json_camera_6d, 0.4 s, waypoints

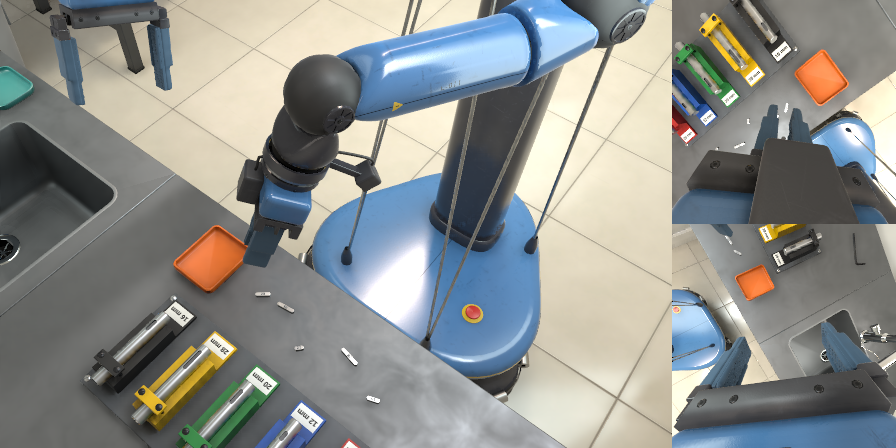R -255 -165 761, -1 88 47, -81 27 -52, 94. L -92 27 753, -36 67 65, -5 -71 70, 18. Camera 738, 1 -58 -82
{"right": {"position": [-0.255, -0.165, 0.761], "rotation": [0.590, 0.380, -0.712, -0.807, 0.272, -0.524], "gripper": 0.094}, "left": {"position": [-0.092, 0.027, 0.753], "rotation": [-0.933, -0.219, -0.286, -0.047, -0.712, 0.701], "gripper": 0.018}}

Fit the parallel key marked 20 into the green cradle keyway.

{"right": {"position": [-0.255, -0.156, 0.773], "rotation": [0.590, 0.380, -0.712, -0.807, 0.272, -0.524], "gripper": 0.094}, "left": {"position": [-0.092, 0.036, 0.765], "rotation": [-0.933, -0.220, -0.285, -0.046, -0.712, 0.701], "gripper": 0.018}}
